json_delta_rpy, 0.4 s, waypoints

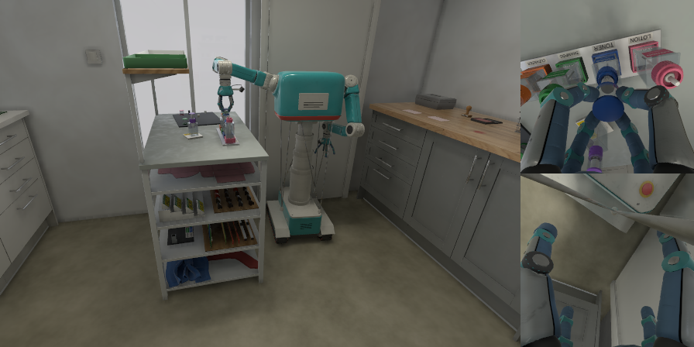R 130 -214 580, -1 0 -100, 98 -21 -1, 126, tips 0 -73 123, 72 0 123, 0 72 123, -72 0 123. L -314 550 1019, 0 0 -100, -77 -64 0, 27, tips 0 22 122, 20 0 122, 0 -19 122, -20 0 122. Base. Camera -1876 575 1356, 90 -13 -42, -13 -99 2

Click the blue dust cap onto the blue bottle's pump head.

{"right": {"position": {"x": 0.8, "y": 0.2, "z": 0.0}}, "left": {"position": {"x": -0.1, "y": -4.9, "z": -29.5}, "rotation": {"roll": 0.5, "pitch": -0.3, "yaw": -0.3}, "grip": 0.10, "thumb": {"thumb_x": 0.0, "thumb_y": -18.0, "thumb_z": -9.0}, "index": {"index_x": -23.0, "index_y": 3.0, "index_z": -12.0}, "middle": {"middle_x": 0.0, "middle_y": 21.9, "middle_z": -12.0}, "ring": {"ring_x": 23.0, "ring_y": 2.0, "ring_z": -12.0}}, "base": {"forward": 0.2, "left": 0.0, "turn_left": 0.0}}
